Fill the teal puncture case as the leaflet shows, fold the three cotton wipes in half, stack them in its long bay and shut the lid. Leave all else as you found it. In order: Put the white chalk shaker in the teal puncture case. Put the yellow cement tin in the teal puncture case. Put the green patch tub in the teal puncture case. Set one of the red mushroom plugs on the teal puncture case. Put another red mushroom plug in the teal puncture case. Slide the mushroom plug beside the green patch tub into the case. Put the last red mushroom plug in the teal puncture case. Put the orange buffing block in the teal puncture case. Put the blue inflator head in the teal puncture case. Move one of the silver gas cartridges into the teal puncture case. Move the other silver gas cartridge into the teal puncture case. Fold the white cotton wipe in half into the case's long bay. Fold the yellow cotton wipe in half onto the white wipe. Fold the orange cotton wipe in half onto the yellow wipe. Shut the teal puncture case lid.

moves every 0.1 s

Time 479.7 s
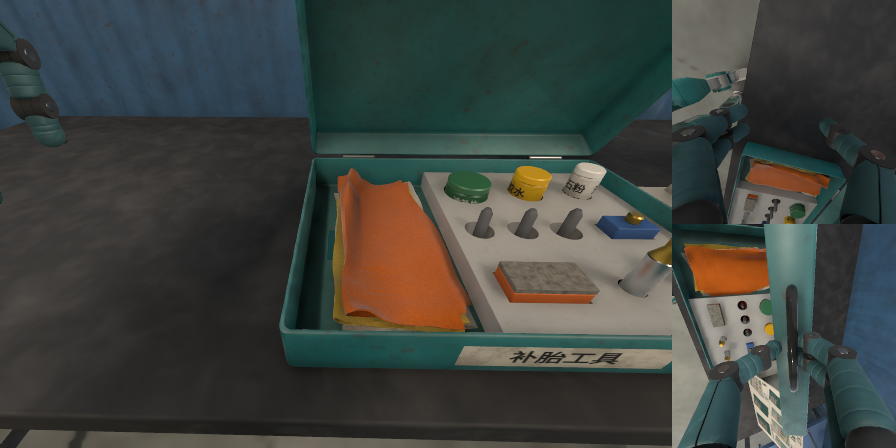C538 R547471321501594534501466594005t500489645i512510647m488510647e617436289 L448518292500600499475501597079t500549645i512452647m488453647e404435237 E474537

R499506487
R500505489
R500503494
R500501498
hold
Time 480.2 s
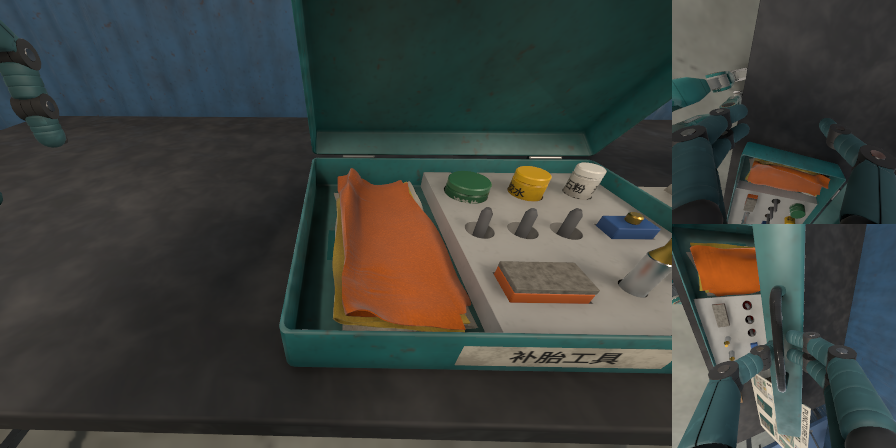C538 R547473317501594535500465594005t500488645i512510647m488510647e618436288 L448518292500600499475501597079t500549645i512452647m488453647e404435237 E474537

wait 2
R500500501
R500500502t500501500 B499501500
R500500503 B498501500
R500499503 B497502500
R500499504 B496502500
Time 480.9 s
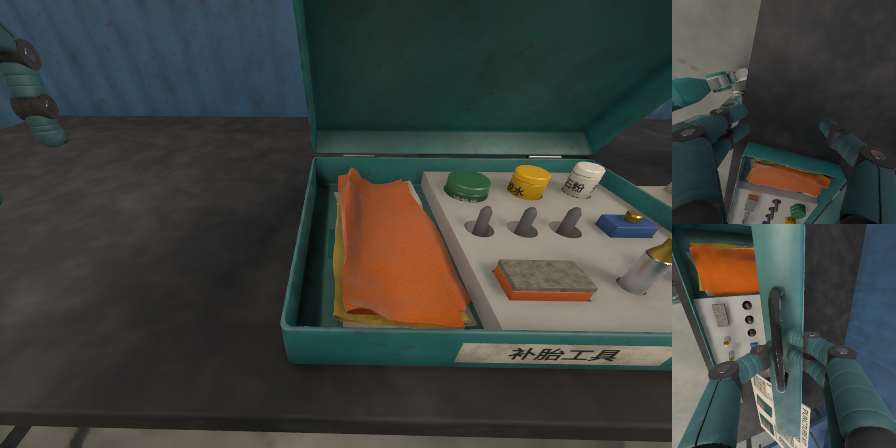C538 R547473318501594535501465594005t500488646i512510647m488510647e618436288 L448518292500600499475501597079t500549645i512452647m488453647e404435237 E474537

R500500505 B495502500
R500500506 B495503500
R500499507t500502499 L500500500 B494503500
R499499507 B493503500
R500500508 B492504500
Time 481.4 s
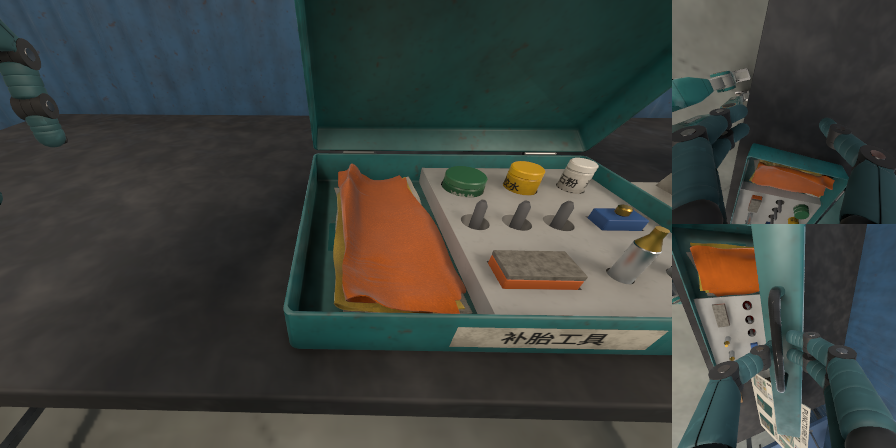C538 R547473322501594535500465594005t500488646i512510647m488510647e618436289 L448518292500600499475501597079t500549645i512452647m488453647e404435237 E474537

R500500509501500501500t500502499 B492504500
R500499510 B491505499
R500499511500500500500 B491505499
R500500511 B490505500
R500500512 B489505500
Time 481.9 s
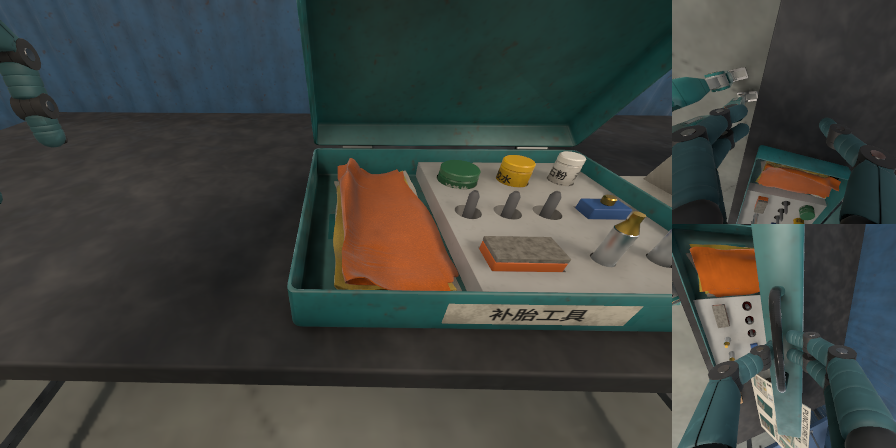C538 R547473327500594535501465594005t500488645i512510647m488510647e617437290 L448518292500600499475501597079t500549645i512452647m488453647e404435237 E474537

R500499513 B488506500
R500499513t500502500 B488506500
R500499514 B488506500
R500500515 B487507500
R500500515t500503499 B486507500
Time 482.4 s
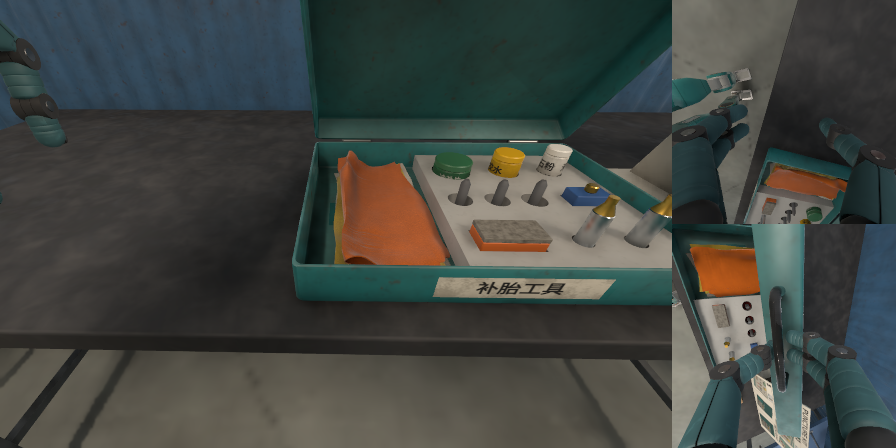C538 R547473335500594535501465594005t500489646i512510647m488510647e615438292 L448518292500600499475501597079t500549645i512452647m488453647e404435237 E474537

R500499515 B486507499
R500499515 B486507499
R500500516 B485508500
R500500516t500502499 B485508500
R500499516 B485507500
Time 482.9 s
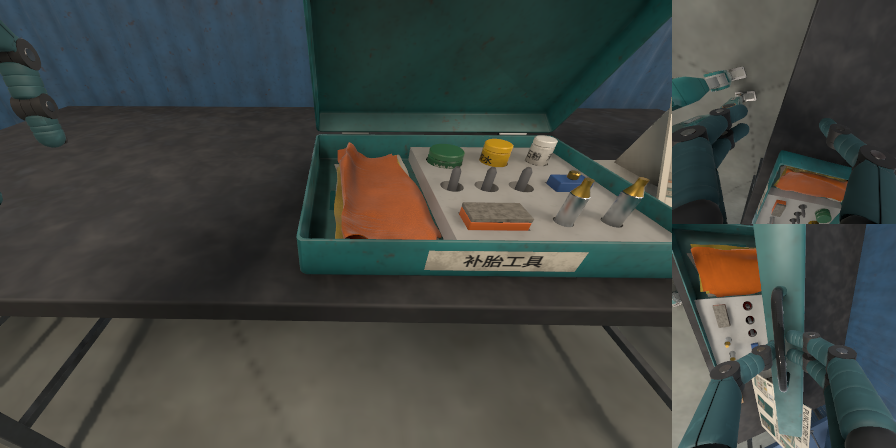C538 R547473343500594535501465594004t500490646i512510647m488510647e613439295 L448518292500600499475501597079t500549645i512452647m488453647e404435237 E474537

R500499517e495498503 B485507500
R500500518t500501499 B485508500
R500499517 B485508499
R500501516t500501499 B485508499
R500500517 B484508500
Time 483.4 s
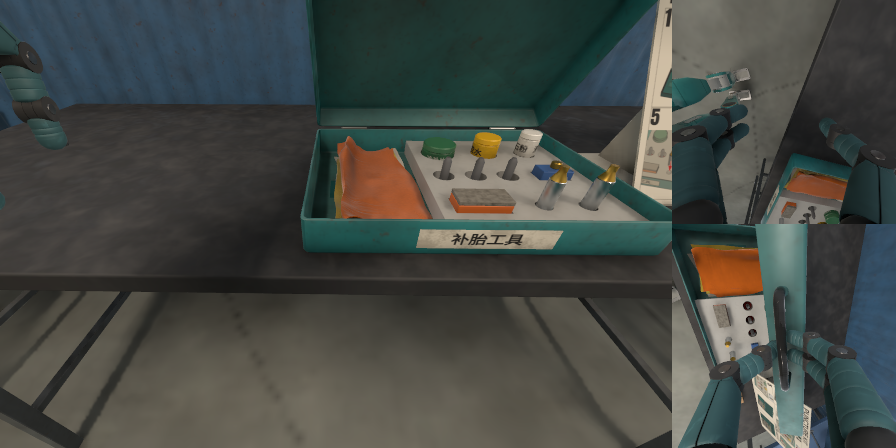C538 R547473353500594535501465594003t500490645i512510647m488510647e609440298 L448518292500600499475501597079t500549645i512452647m488453647e404435237 E474537

R501500517 B485507500
R500499516 B485507500
R500500517t500499500 B485508500
R500500516 B485508500
R500499515 B486507499
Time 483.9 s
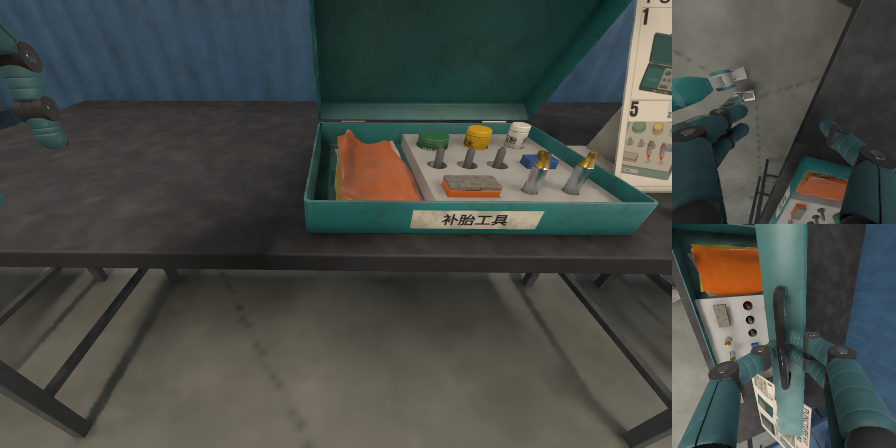C538 R547473362500594535501465594004t500489645i512510647m488510647e605441301 L448518292500600499475501597079t500549645i512452647m488453647e404435237 E474537

R500499515 B486507499
R500500516t500500501 B486507500
R500500516 B486507500
R500500515 B487507500
R500500514 B487507500
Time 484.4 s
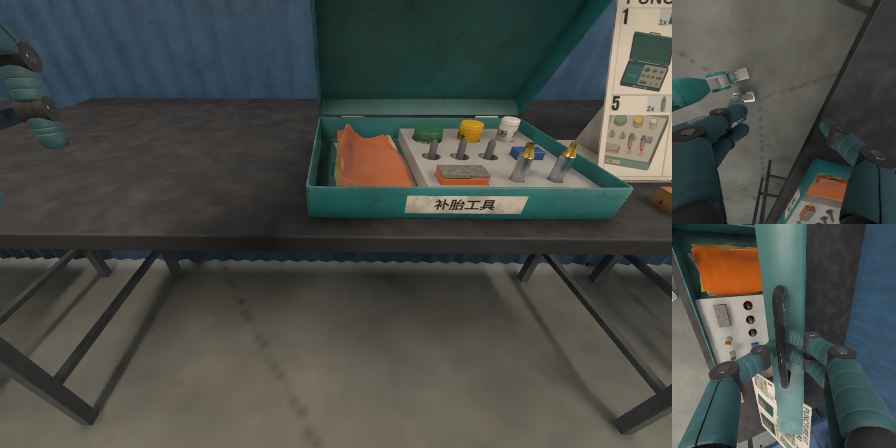C538 R547473370500594535501465594005t500488646i512510647m488510647e601442304 L448518292500600499475501597079t500549645i512452647m488453647e404435237 E474537

R500500514 B488506500
R500500512 B488506500
R500500512 B489505500
R500500512 B489505499
R500500511 B490505499
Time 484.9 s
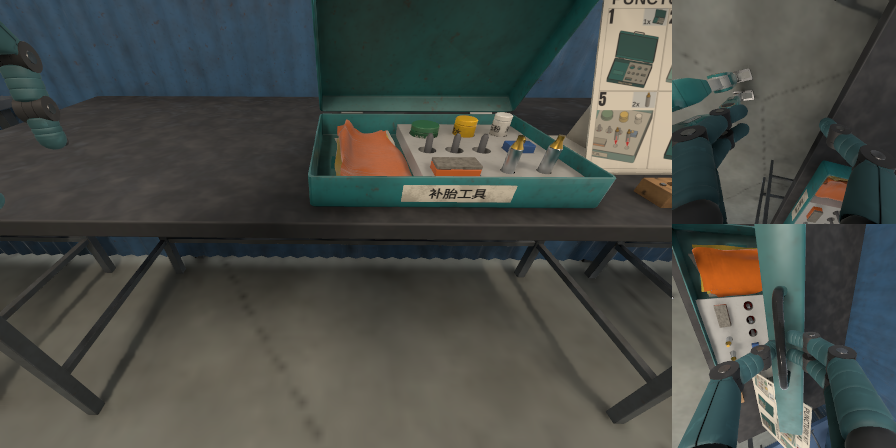C538 R547473377500594535501465594005t500488646i512510647m488510647e596442306 L448518292500600499475501597079t500549645i512452647m488453647e404435237 E474537

R500500510t500501499 B491505500
R500499509 B492504500
R500500510 B492504500
R500500509 B493504500
R500499507 B493503500
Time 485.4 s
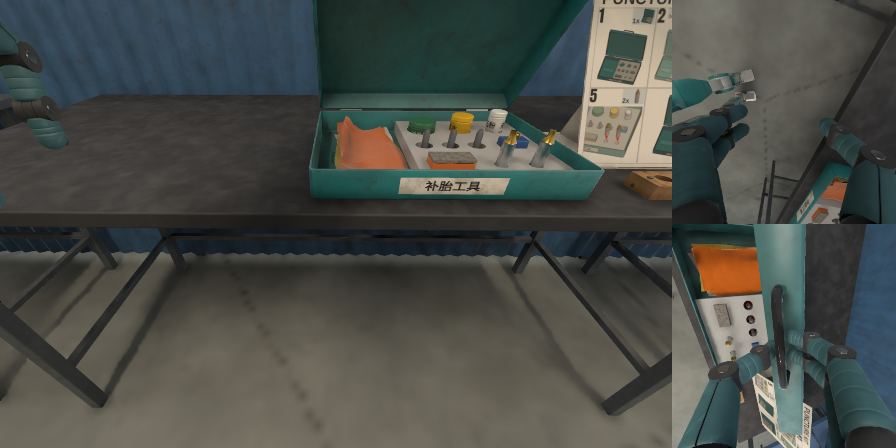C538 R547473382500594535501465594005t500488646i512510647m488510647e592442308 L448518292500600499475501597079t500549645i512452647m488453647e404435237 E474537

R500499506 B494503500
R500500505 B495503500
R500500504 B496502500
R499500504 B497501500
R500500503t500502500 B498501500
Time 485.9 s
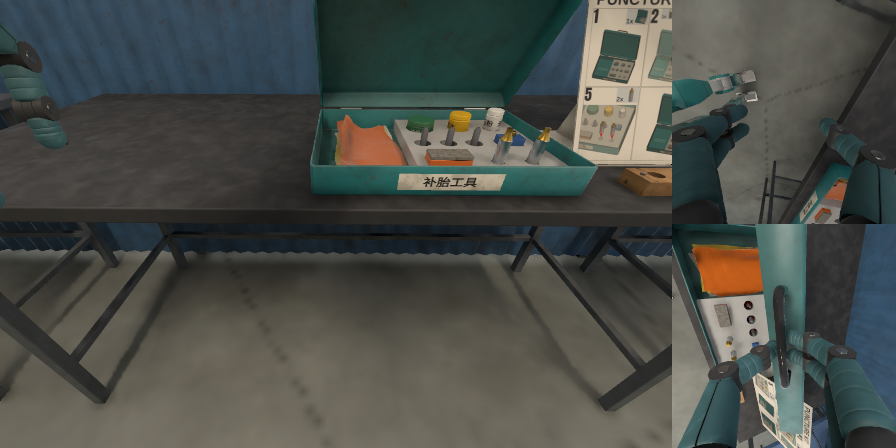C538 R547473385500594535501465594005t500488645i512510647m488510647e590443309 L448518292500600499475501597079t500549645i512452647m488453647e404435237 E474537

hold
R500500501
Rt500502499
hold
hold
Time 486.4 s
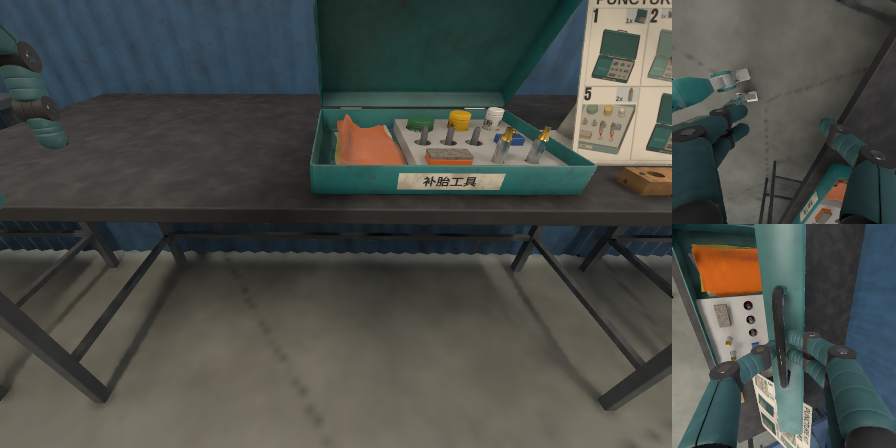C538 R547473385500594535501465594004t500489646i512510647m488510647e590443309 L448518292500600499475501597079t500549645i512452647m488453647e404435237 E474537

R500503496
R499506492501499500500
R499508489t500500499
R500508486501500500500t500499500
R500509485502500500500
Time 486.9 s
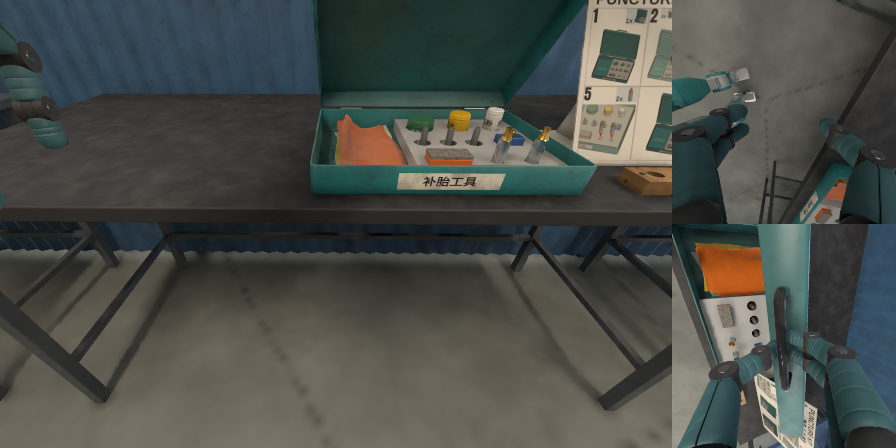C538 R547476381500593537500463593004t500490645i512510647m488510647e595444307 L448518292500600499475501597079t500549645i512452647m488453647e404435237 E474537

R500510484502500500500
R500512483503500500500
R500512483503500501500t500500501
R500513482503500501500
R500514481504500500500
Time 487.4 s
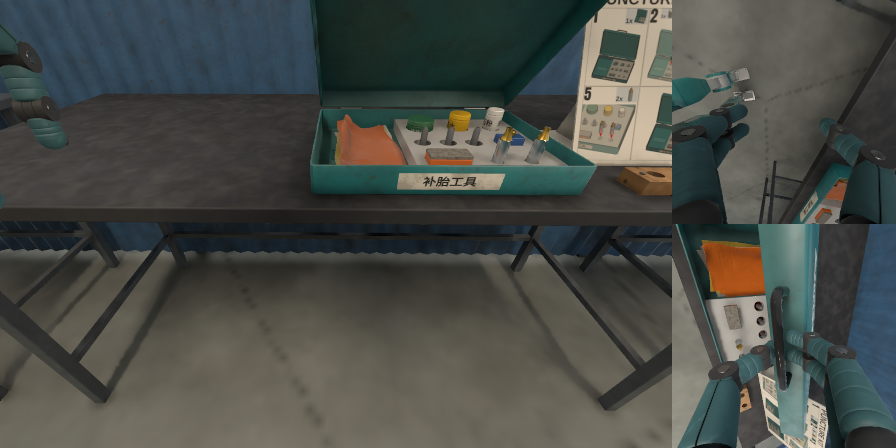C538 R547482372500591542500458591005t500488646i512510647m488510647e605446303 L448518292500600499475501597079t500549645i512452647m488453647e404435237 E474537

R500516481504500500500
R500517482504500500500
R500517483504500500500t500502499
R500518483504500500500
R500518484503500500500
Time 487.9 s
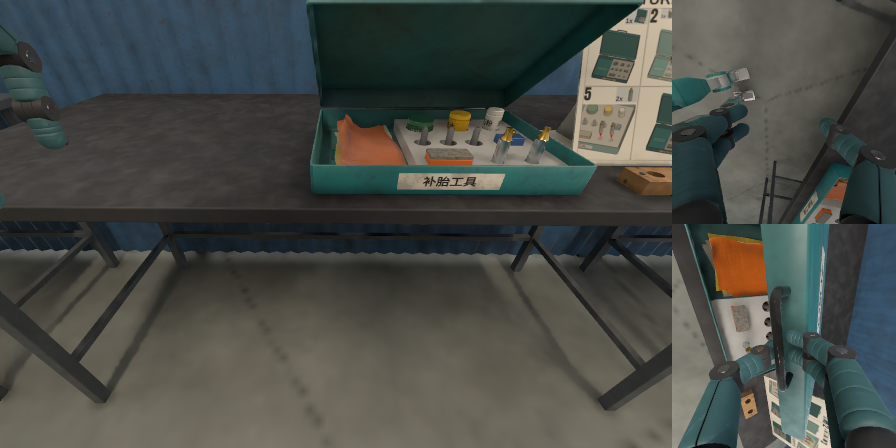C538 R547491362500587550500450587005t500488646i512510647m488510647e612447298 L448518292500600499475501597079t500549645i512452647m488453647e404435237 E474537

R500518485504500500500t500502499
R500518486504500500500
R500517487503500500500t500502499
R500516489503500500500
R500516490503500500500t500502499
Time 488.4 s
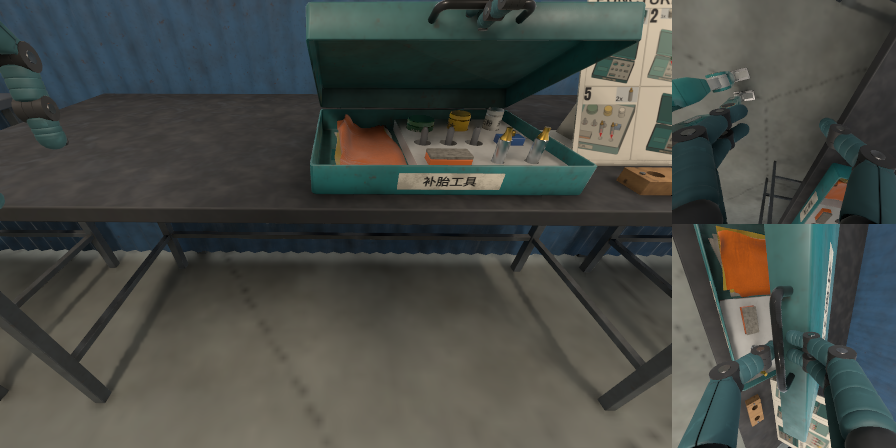C538 R546501354500583556500444583005t500489646i512510647m488510647e616449295 L448518292500600499475501597079t500549645i512452647m488453647e404435237 E474537

R500514491503500500500
R500513492503500500500
R500512493
R500510494501500500500
R500505497t500502499e501498499
